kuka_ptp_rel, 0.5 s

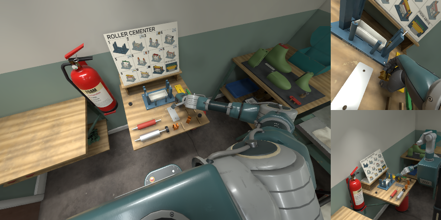R joints 29 61 -63 103 15 -43 66, 511 -260 19, 9 0 -100, 100 -1 9, 28, tips 15 26 124, 21 69 125, 4 69 125, -13 69 122, -28 71 109. Torso joints 805. Base. Head -19 59. Camera 117 -27 690, 48 -16 -86, -32 -95 0

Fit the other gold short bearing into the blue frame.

GRIP(18.2)
SET_thumb({thumb_x -0.1, thumb_y 5.2, thumb_z 0.0})
SET_index({index_x 0.0, index_y -4.0, index_z 0.0})
SET_middle({middle_x 0.0, middle_y -4.8, middle_z 0.1})
SET_ring({ring_x 0.2, ring_y -7.0, ring_z -0.1})
SET_little({little_x 0.0, little_y -5.2, little_z 0.0})
